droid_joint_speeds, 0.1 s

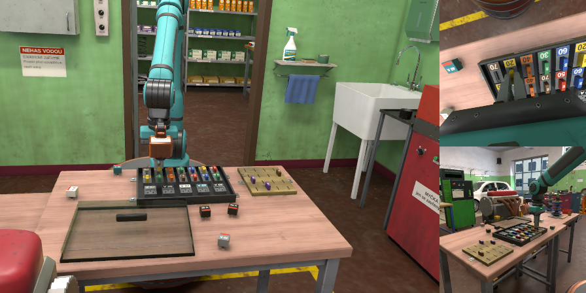R joints 36 -6 130 0 56 -9, 438 -272 52, 0 0 -100, 45 89 0, 7. Camera 1367 -802 532, -72 60 -36, 62 78 7

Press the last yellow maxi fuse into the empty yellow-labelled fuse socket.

[0.00, 0.03, 0.03, 0.00, -0.05, 0.00, 1.00]
